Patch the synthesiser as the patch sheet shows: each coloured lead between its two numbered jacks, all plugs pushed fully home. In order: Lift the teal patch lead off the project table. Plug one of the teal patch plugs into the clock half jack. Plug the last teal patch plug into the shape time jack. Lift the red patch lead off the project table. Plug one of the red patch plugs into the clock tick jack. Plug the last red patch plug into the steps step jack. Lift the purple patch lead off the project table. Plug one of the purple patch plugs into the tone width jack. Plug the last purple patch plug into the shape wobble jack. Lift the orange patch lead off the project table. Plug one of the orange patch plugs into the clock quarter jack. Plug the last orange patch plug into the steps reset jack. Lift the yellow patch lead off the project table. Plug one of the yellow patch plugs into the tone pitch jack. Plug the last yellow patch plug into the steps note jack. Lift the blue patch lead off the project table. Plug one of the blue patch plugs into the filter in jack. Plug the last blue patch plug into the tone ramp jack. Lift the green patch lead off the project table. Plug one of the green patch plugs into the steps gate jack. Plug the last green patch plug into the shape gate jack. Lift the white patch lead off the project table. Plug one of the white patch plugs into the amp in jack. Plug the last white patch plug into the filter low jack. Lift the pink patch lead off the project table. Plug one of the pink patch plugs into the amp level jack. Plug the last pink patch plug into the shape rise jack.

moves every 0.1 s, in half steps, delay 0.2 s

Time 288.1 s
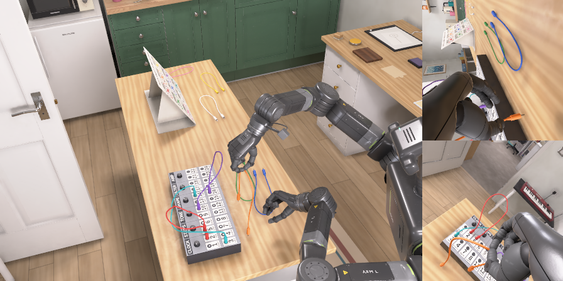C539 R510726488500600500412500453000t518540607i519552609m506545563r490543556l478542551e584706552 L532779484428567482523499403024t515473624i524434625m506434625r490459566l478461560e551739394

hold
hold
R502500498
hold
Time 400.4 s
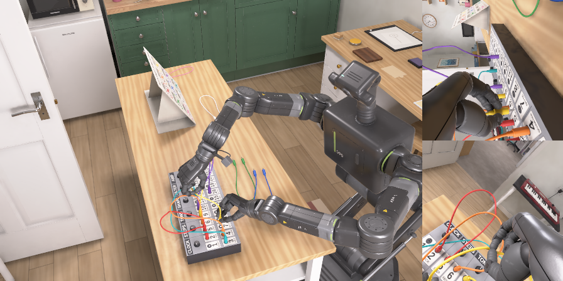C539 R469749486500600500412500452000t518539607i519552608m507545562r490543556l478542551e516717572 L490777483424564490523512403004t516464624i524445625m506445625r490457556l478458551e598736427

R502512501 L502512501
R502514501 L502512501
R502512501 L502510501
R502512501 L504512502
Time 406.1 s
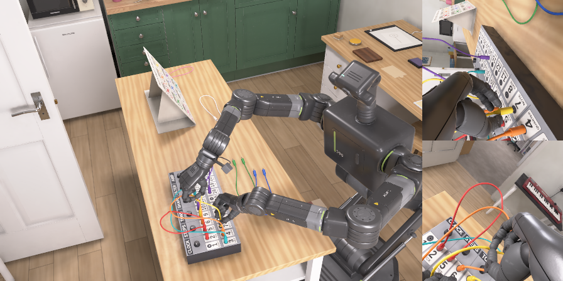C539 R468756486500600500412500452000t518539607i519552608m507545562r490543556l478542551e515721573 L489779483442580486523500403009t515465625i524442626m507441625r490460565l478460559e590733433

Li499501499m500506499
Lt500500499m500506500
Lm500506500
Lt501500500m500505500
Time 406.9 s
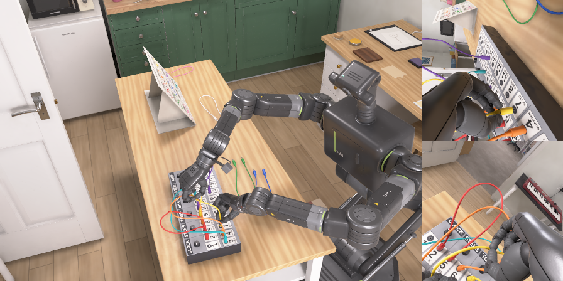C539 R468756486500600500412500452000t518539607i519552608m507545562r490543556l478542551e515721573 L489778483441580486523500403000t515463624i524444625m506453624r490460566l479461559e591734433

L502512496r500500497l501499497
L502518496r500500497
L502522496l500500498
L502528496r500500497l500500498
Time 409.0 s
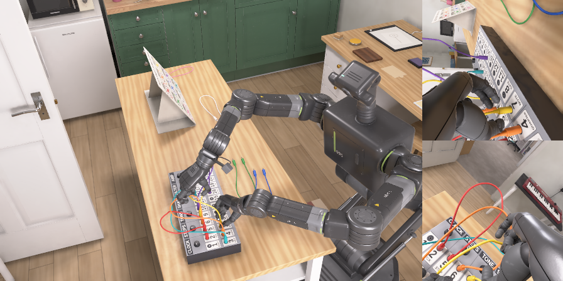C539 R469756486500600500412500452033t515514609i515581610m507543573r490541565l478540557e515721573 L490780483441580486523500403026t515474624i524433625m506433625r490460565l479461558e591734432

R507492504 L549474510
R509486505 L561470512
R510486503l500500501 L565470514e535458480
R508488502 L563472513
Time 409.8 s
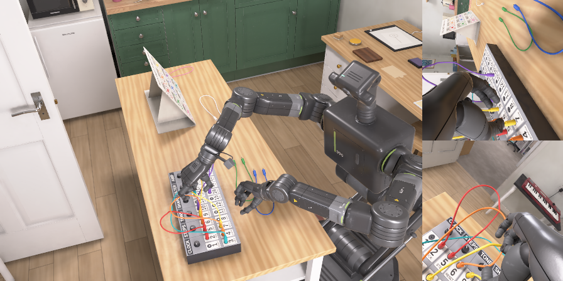C539 R470752487500600500412500452034t515513609i516580610m507543574r490540566l479539560e515719574 L509768487441580486524500403024t515473624i524433625m506433625r491460566l479461560e604721425

R527446510508500486500
R533442511508500484500
R537444511510500481500e524460468
R541444513510500481500
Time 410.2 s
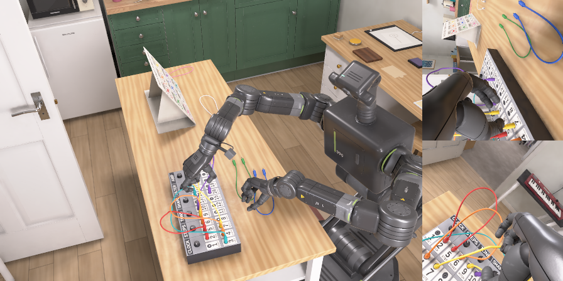C539 R476741489509599505413510453034t515513609i516580610m507543574r490540566l479539560e518712570 L514766488441580486524500403024t515473624i524433625m506433625r491460566l479461560e607720424

R544444515509500482500
R544442515507500488500
R543440514
R528458511
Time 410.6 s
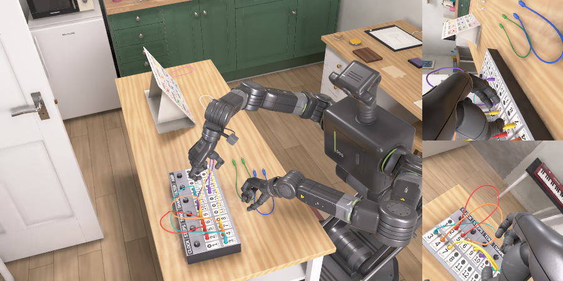C539 R483730492521597511414523454034t515513609i516580610m507543574r490540566l479539560e522707566 L514766488441580486523500403024t515473624i524433625m506433625r491460566l479461560e607720424

hold
hold
hold
R502502501
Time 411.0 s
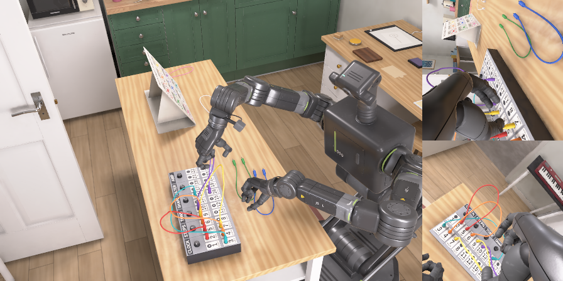C539 R489721494523597512415526454034t515513609i516580610m507543574r490540566l479539560e524702566 L514766488441580486523500403024t515473624i524433625m506433625r491460566l479461560e607720424

hold
hold
R503500504
R503500504
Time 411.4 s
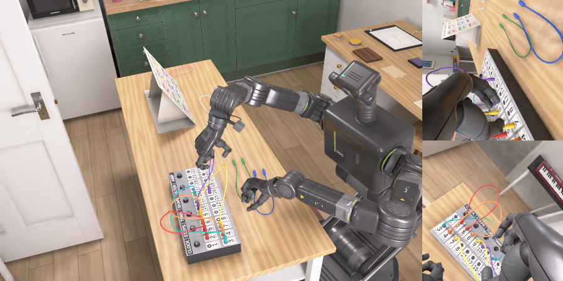C539 R489721493523597512415526454034t515513609i516580610m507543574r490540566l479539560e524702566 L514766488441580486523500403024t515473624i524433625m506433625r491460566l479461560e607720424

hold
hold
hold
hold
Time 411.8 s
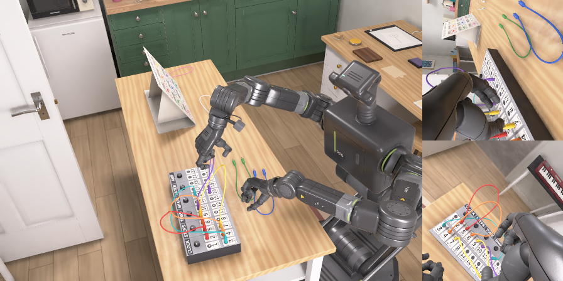C539 R489721494523597512415526454034t515513609i516580610m507543574r490540566l479539560e524702566 L514766488441580486523500403024t515473624i524433625m506433625r491460566l479461560e607720424

hold
hold
R510502498498486499500t501504497i501496497 L507494488
R518502496496472498500t501509497i501491497 L513488471500502500500
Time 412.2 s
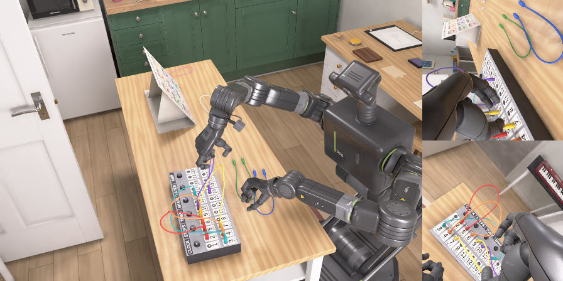C539 R489721494523597512415526454034t515513609i516580610m507543574r490540566l479539560e524702566 L514766488441580486523500403024t515473624i524433625m506433625r491460566l479461560e607720424

R523502494494458499500t502512498i502489498 L522480455
R526504494492450498500t501511499i501490500 L525478445499502502500e543508475
R530504491493446496500t501509500i500495500 L524474442499504502500e544506476
R529504493493448496500i500495500e495510502 L524474442
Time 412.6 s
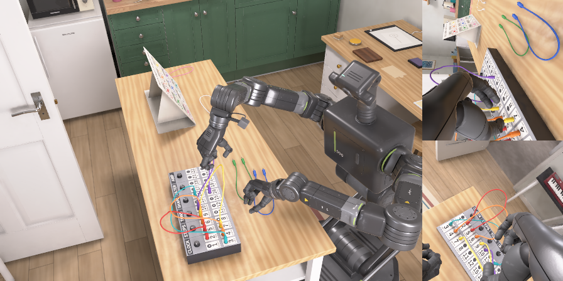C539 R491721493522597514425526439022t516521607i517572608m507543574r490540566l479539560e523704568 L516763482441580487523500403024t515473624i524433625m506433625r491460566l479461560e611721421

R527506492493448496500i501496500 L525474441500502500500
R529504493490446497500t500494499i501495499r500500499 L525472441500502500500
R532510492491446495500t500503497i502489496m500500498r500500497l500500498 L526476443500504500500
R532510492493446496500t500501500i500499500m500500501r500500499l500499500 L525476445
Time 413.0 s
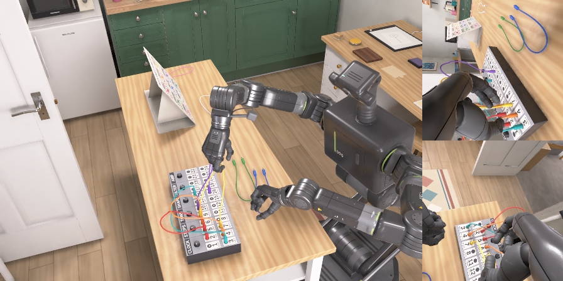C539 R497722491518597517454523415010t517530607i517565608m507543574r490540566l479539560e521706569 L521758470440579488521501402024t515473624i524433625m506433625r491460566l479461560e621723416

R534514491493446496500t500505499i500496499m500501500l500500499 L525476445498504499500
R537516490492446498500t500501501i499505502m500500502r500500502l501500501 L526476446498504499500
R534518491492446498500 L525476448500504500500e529500493
R534518491493446496500e501514478 L525474450e530498495
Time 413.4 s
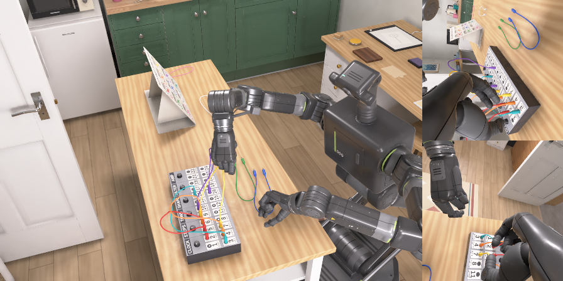C539 R503724489513597518491519402006t517530606i518560607m507543574r490540565l478539559e520711567 L526752458440579489518501402024t515473624i524433625m506433625r491460566l479461560e629726413

R537524490493446496500e502514476 L525474450499504502500e524498497
R541526490493448496500 L525474452
R541534490493446496500 L527478453500504500500
R542536489493446496500 L525478457500504500500
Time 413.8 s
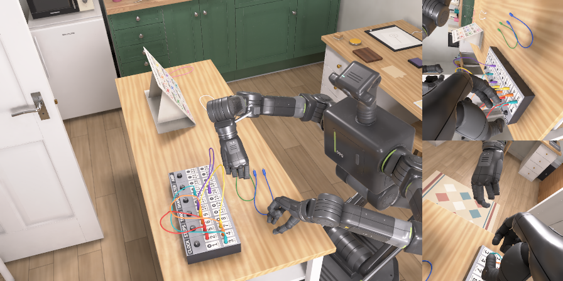C539 R510727486508598517529514405007t517531606i518563608m507543575r490540566l479539559e519715563 L532747447439579491515501401024t515473624i524433625m506433625r491460566l479461560e635726412

R542542489493446496500 L525476457500506500500
R548548487491448495500 L526476460497506501500
R552560487493448496500e504530475 L528478465497506501500
R559570484493446496500e507526479 L528478469499506502500
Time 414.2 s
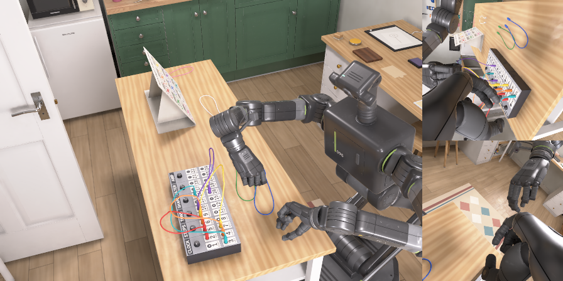C539 R520736483504599514567508426007t517531606i518563608m507543575r490540566l479539559e520724556 L538741436438578494511501401024t515473624i524433625m506433625r491460566l479461560e640727411

R559576484492452498500e504532475 L526480477500506500500
R559584484495456497500e506544472 L524484485500506500500
R556588484495464497500 L521488495499506502500
R554590483495470497500 L519492503499506502500
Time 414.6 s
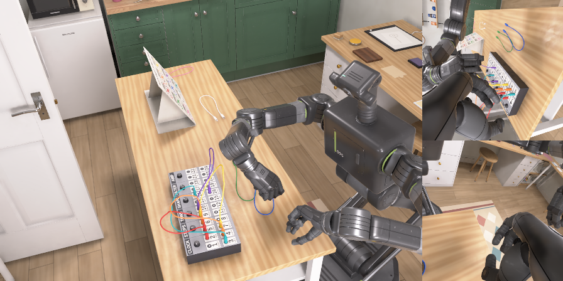C539 R530749479502599510588503452007t517531606i518563608m507543575r490540566l479539559e520729553 L543737430437578496507500400024t515473624i524433625m506433625r491460566l479461560e643727411

R553592485496476498500 L517494511500506500500
R550592486498482499500 L514498516500506500500
R550596486498488499500e510550485 L513500523e509494500
R546594486498492499500e511546488 L511502526499504502500
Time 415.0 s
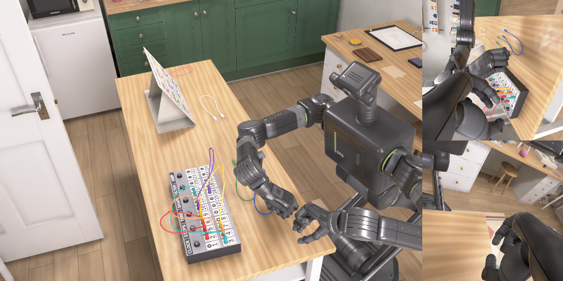C539 R542767476502600508596501473007t517531606i518563608m507543575r490540566l479539559e522741548 L547735430436577499503500400024t515473624i524433625m506433625r491460566l479461560e645727411

R537574490498494499500 L507502524499504502500
R526554494498494499500 L504502518500504500500
R513526498
R504510500 L502500505
